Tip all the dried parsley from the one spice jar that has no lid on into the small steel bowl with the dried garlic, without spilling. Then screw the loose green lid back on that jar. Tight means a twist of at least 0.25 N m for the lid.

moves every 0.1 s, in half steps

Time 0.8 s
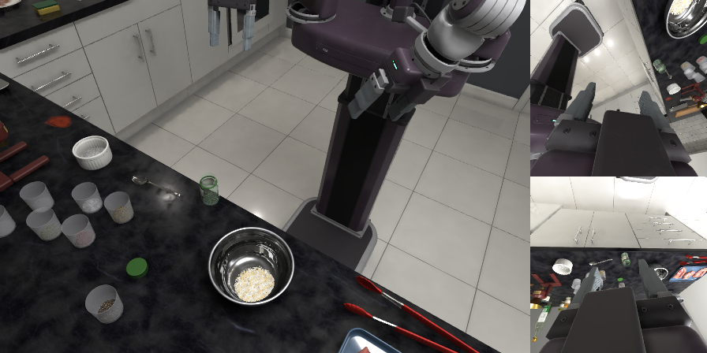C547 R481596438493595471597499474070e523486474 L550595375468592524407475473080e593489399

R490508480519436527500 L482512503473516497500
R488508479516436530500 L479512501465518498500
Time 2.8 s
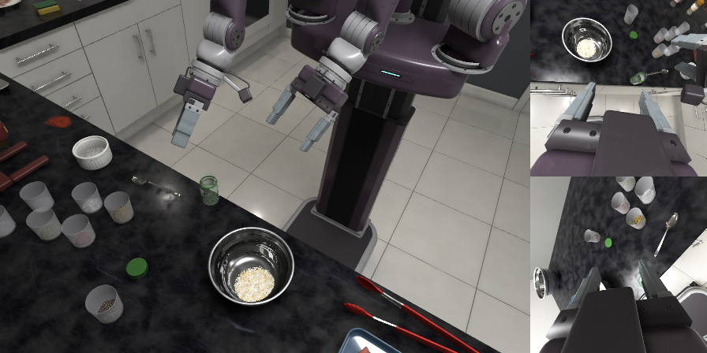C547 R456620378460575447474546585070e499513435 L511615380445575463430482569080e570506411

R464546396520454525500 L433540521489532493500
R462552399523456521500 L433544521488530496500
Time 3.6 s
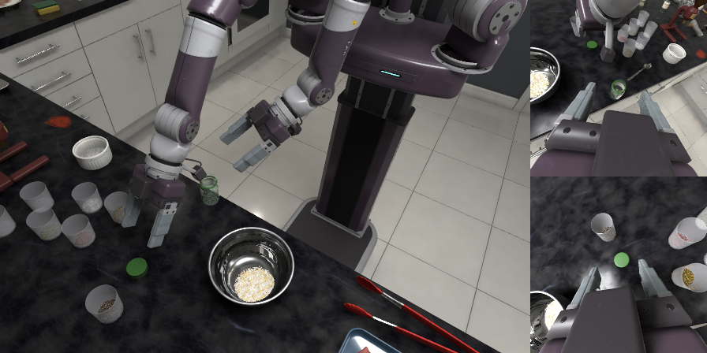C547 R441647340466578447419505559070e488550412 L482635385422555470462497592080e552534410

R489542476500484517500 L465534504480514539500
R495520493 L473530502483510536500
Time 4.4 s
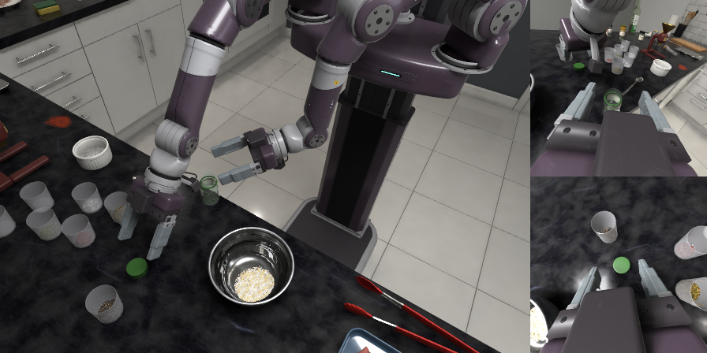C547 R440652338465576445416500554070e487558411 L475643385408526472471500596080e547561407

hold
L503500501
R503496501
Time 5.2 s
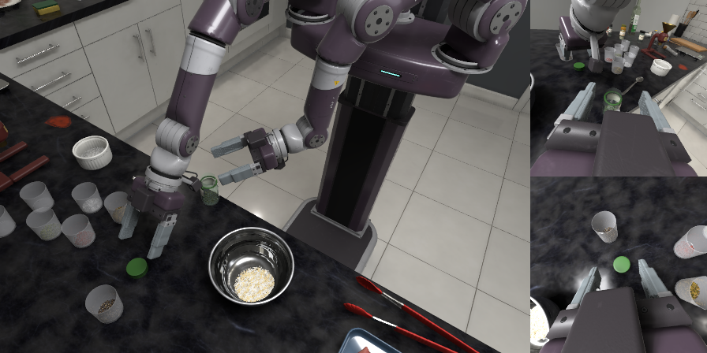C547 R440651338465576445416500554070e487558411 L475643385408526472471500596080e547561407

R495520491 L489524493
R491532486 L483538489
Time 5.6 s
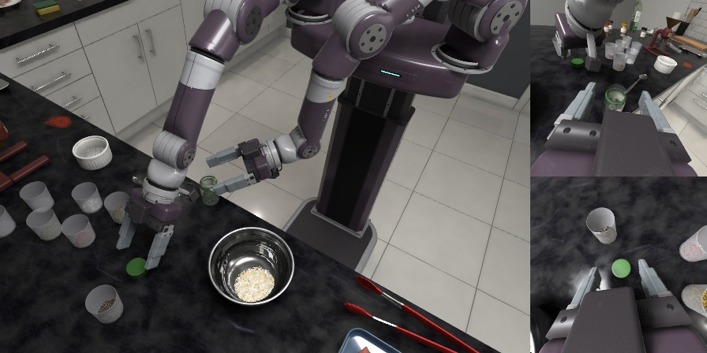C547 R438658335464576445416500555070e487568410 L471651383408526472471500596080e545570406

R491536486 L483546489
R494528489 L487536494
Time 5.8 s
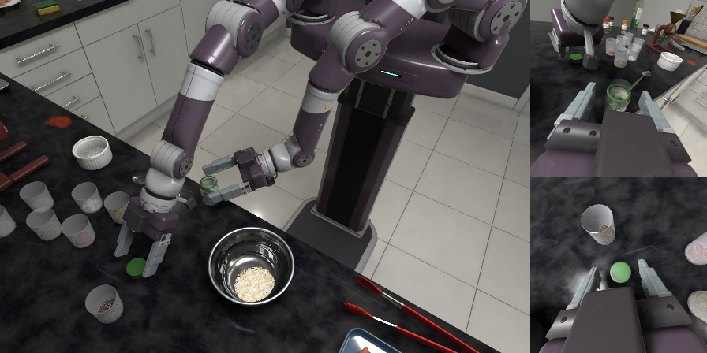C547 R437662333464576446416500555070e487575411 L469657381408526472471500596080e545576406

R498518494 L492524496
R499508498 L497512499
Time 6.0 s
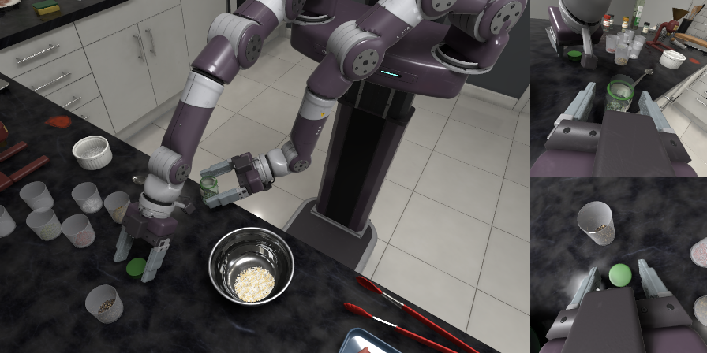C547 R436665332465576445416500554070e487580412 L468660381408526472471500596080e545580406

hold
hold
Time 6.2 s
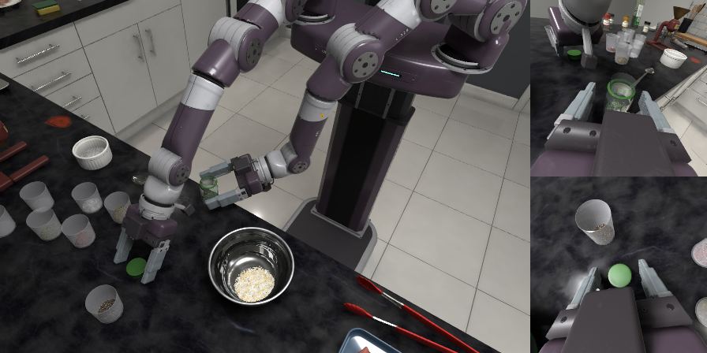C547 R436665332465576445416501554070e487581412 L467661381408526472471500596080e545581406

R504496500
hold
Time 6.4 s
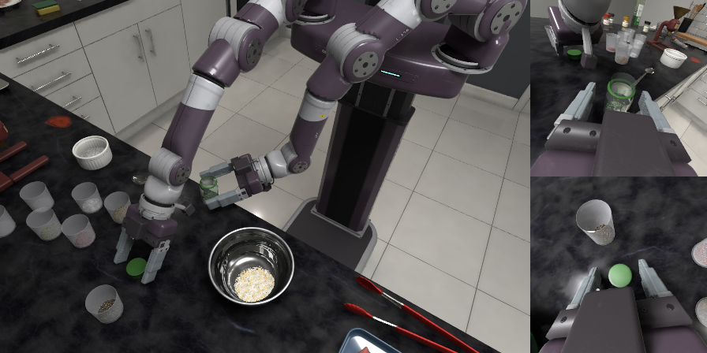C547 R436665332465576445416500554070e487581412 L467661381408526472471500596080e545580406

L503498501
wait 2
R503496503
L504496500
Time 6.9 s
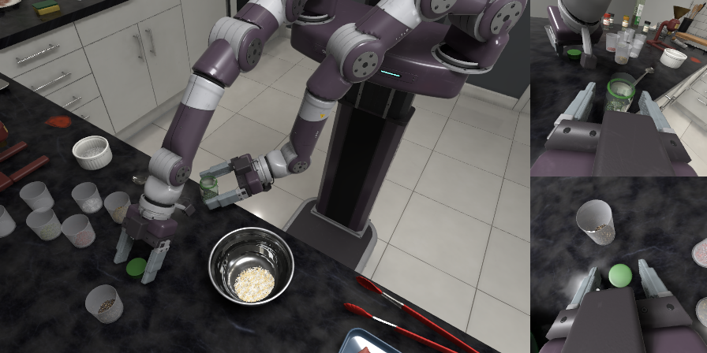C547 R436665332465576445416500554070e487581412 L467661381408526472471500596080e545580406

R503496503
hold
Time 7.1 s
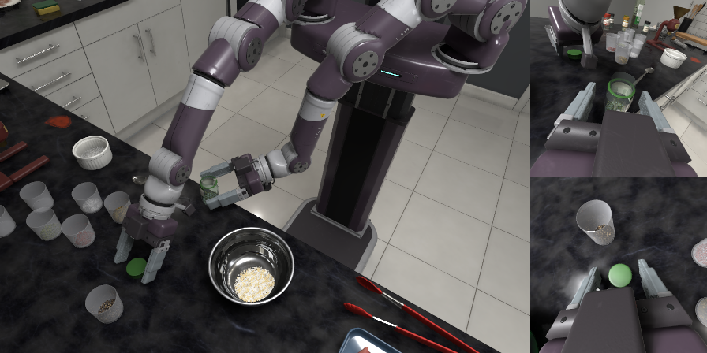C547 R436665332465576445416500554070e487581412 L468660381408526472471500596080e545580406

hold
R503498503501500502460 L503498501500500500460
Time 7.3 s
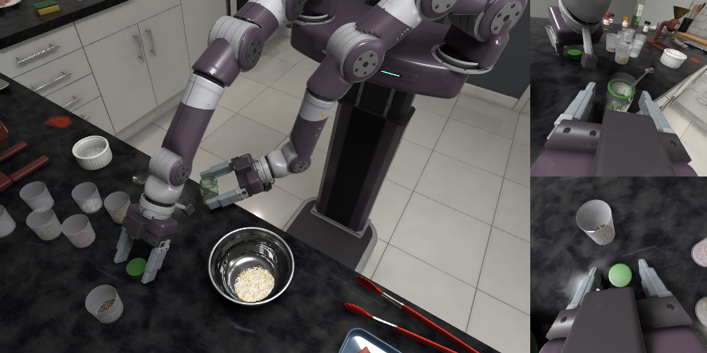C547 R436665332465576445416500554070e487580412 L468660381408526472471500596080e545580406

R503498503501500502460 L503498501500500500460
R503496501500500500460 L503498501500500500460
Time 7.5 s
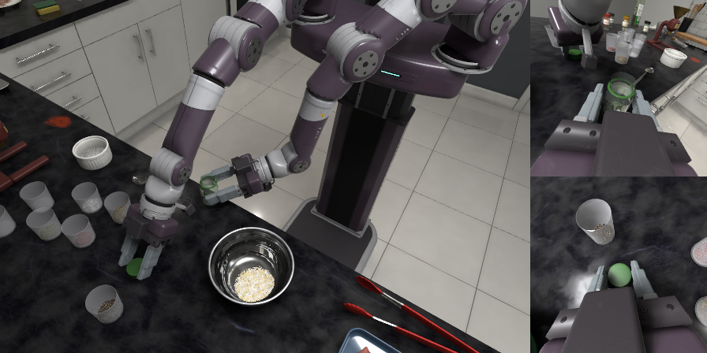C547 R436665333464576445416500554044e487580412 L468660381408526472471500596054e545580406

R503496501500500500490 L503498501500500500460
R503496501500500500490 L503498501500500500490
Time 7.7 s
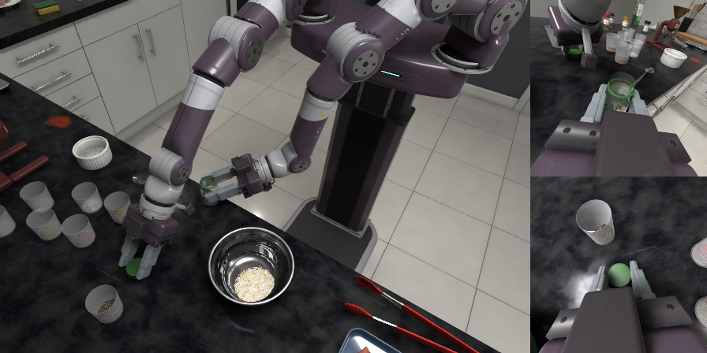C547 R436665333464576445416500554041e487580412 L468660381408526472471500596042e545580406

R503496501500500500490 L503498501501500502490
R503492503 L502482499501500502490
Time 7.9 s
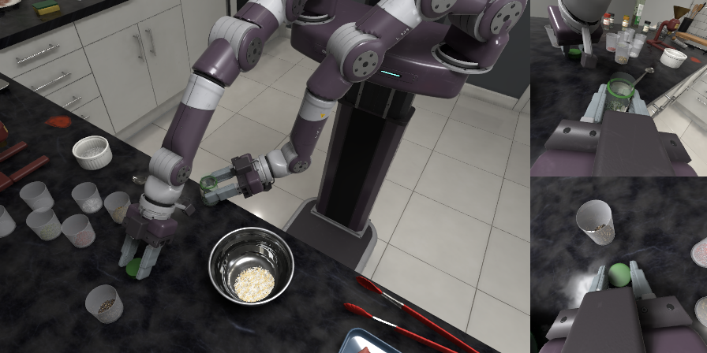C547 R436665332464576445416500554041e487581412 L468660381408526472471500596042e545580406

R503482503 L504458499
R504472500 L507430491497498499500
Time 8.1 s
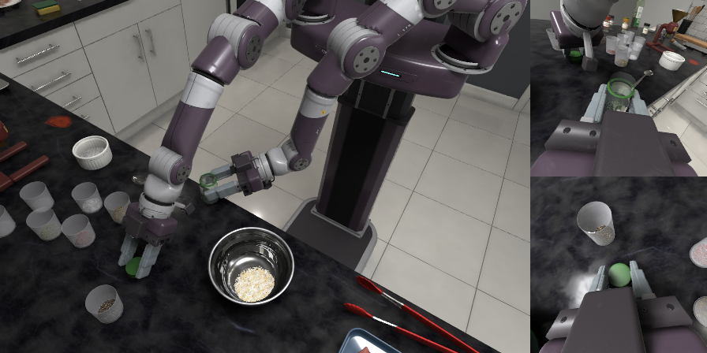C547 R436663332464576445416500554041e487578411 L468657381408526472471500596042e545576405

R505466502 L515408477493494498500
R503458503 L524404455489490498500
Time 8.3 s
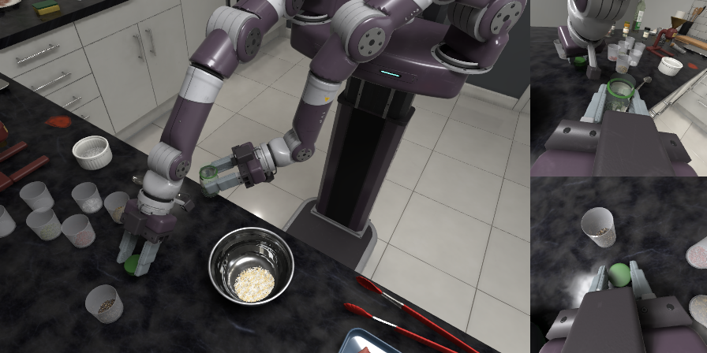C547 R436660332464576445416500554041e487574411 L469647378408526470469502595042e545567405

R503452501 L537420427483488495500
R501448502500502500500 L548444405476486494500
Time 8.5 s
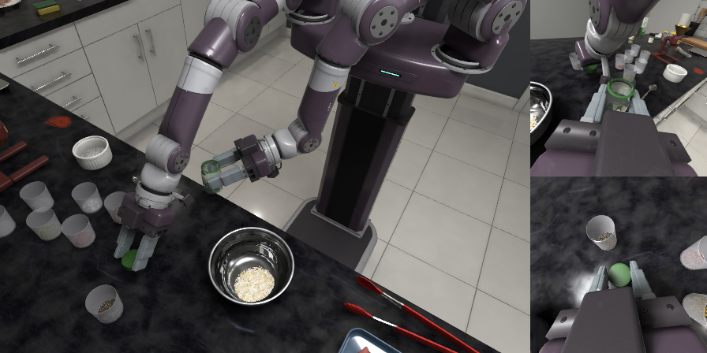C547 R436655333464575445416500554041e487569410 L473639371410526465466508594042e547558402

R496446506500504500500 L556468392471486490500
R487448511500504500500 L558486387467488487500
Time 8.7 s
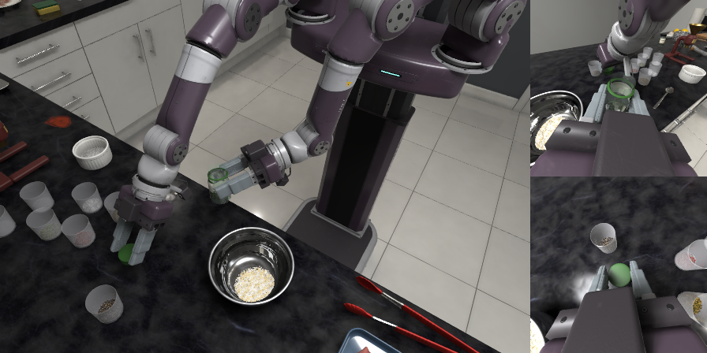C547 R435650333464575445417500556041e486563411 L478635360413526458462519590042e550555396

R480450516500506500500 L560496386466490483500
R473460521500508500500 L559498389462492478500
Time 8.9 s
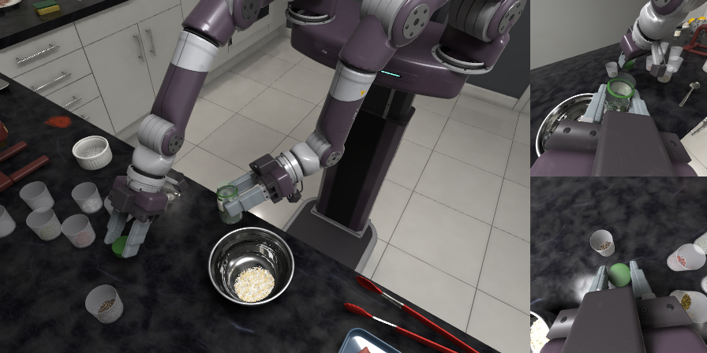C547 R433645334463575446418500557041e486558411 L485635348416526452461533586042e554555390

R469470524 L561498388459492475500
R470482524502506499500 L557498396459492475500
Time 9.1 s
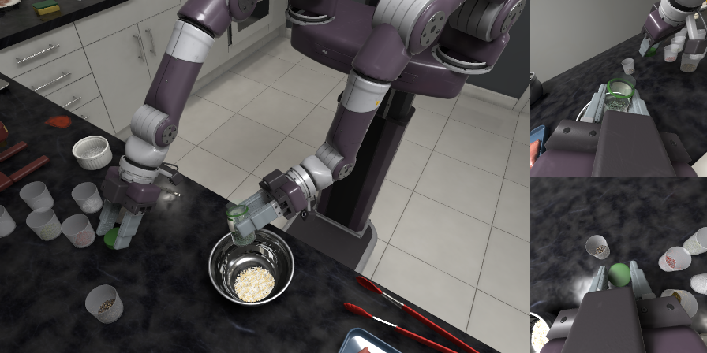C547 R430642337461575447419500559041e484556413 L491635336420526447463549579042e558555384

R472486521500506500500 L553498406461494474500
R477492517 L544500424468496478500
